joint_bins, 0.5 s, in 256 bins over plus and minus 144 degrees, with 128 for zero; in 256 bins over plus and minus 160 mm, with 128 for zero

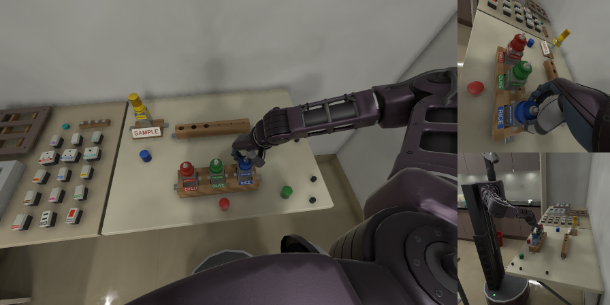R joints 85 63 -116 126 50 -46 43, 388 -168 133, -15 -10 -98, 79 58 -18, 30, tips 10 15 105, 20 58 105, 4 57 105, -8 36 47, -18 35 42. Torso joints 770. Base. Head -19 58. Camera 116 -25 658, 51 -17 -84, -32 -95 0

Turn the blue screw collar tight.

128 128 128 128 129 128 128 152 130 123 128 128 138 128 129 140 128 128 127 131 128 127 131 128 128 128 128 128 128
